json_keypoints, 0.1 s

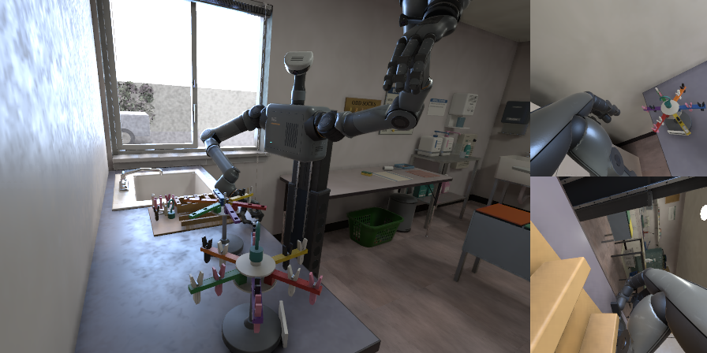R 316 38 6, 23 63 -75, -87 47 13, 7, tips 17 29 107, 25 61 109, 6 44 70, -13 41 62. L 441 606 580, 0 0 -100, -100 0 0, 96, tips 17 13 122, 29 -106 123, 6 -107 125, -18 -107 121. Base. Camera 1023 818 535, -67 -69 -28, -73 68 6
{"right": {"points": [288.7, -36.8, 95.7, 328.2, 31.8, 4.5, 304.5, 44.6, 7.9], "thumb": [16.9, 28.8, 107.1], "index": [25.2, 61.1, 108.9], "middle": [5.6, 43.8, 69.7], "ring": [-13.2, 40.6, 61.8]}, "left": {"points": [440.5, 606.2, 699.7, 382.5, 606.1, 579.7, 498.5, 606.1, 579.7], "thumb": [16.9, 12.6, 122.0], "index": [29.1, -106.0, 123.5], "middle": [5.6, -106.9, 124.6], "ring": [-18.0, -107.0, 121.0]}, "base": [0.0, 0.0, 0.000]}

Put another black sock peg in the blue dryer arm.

{"right": {"points": [288.9, -36.7, 97.6, 325.1, 33.6, 6.8, 307.7, 43.1, 9.4], "thumb": [17.4, 31.4, 106.0], "index": [24.2, 56.7, 107.3], "middle": [5.6, 43.8, 66.7], "ring": [-13.2, 40.6, 58.8]}, "left": {"points": [440.6, 606.4, 699.6, 382.6, 606.2, 579.6, 498.6, 606.4, 579.6]}}
